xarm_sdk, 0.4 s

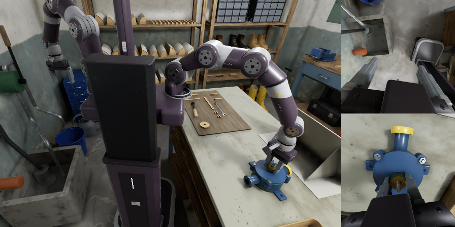R -153 -616 93, 0 0 -100, -79 -61 0, 34. L 237 497 264, 0 0 -100, 0 -100 0, 94. Base. Camera -704 -206 716, 82 6 -56, 8 -100 2
right.set_servo_cartesian([-152.9, -616.4, 92.9, 179.9, 0.0, -52.5])
right.set_gripper_position(312)
left.set_servo_cartesian([237.4, 497.3, 263.6, -180.0, 0.0, 0.0])
left.set_gripper_position(850)
base.move(0.0, 0.0, 0.0)

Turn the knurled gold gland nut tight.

right.set_servo_cartesian([-153.1, -616.1, 93.1, 179.7, -0.4, -107.6])
right.set_gripper_position(258)
left.set_servo_cartesian([237.4, 497.7, 263.4, -180.1, 0.1, 0.0])
base.move(0.1, 0.1, 0.0)
